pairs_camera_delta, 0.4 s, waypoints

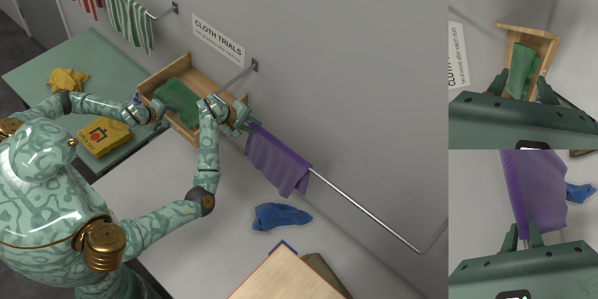R 106 -78 1534, 72 23 65, -51 81 28, 23. L -202 -130 1706, 53 -7 84, -47 81 36, 59. Base. Camera 1776, 1 -58 -81

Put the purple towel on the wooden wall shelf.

R: position x=-51 y=-49 z=+32 rotation rx=+0.5 ry=+0.0 rz=-0.5 grip=-2 | L: position x=+0 y=-1 z=+2 rotation rx=-0.1 ry=+0.0 rz=+0.0 | base forward=+0 left=+0 turn_left=+0.0
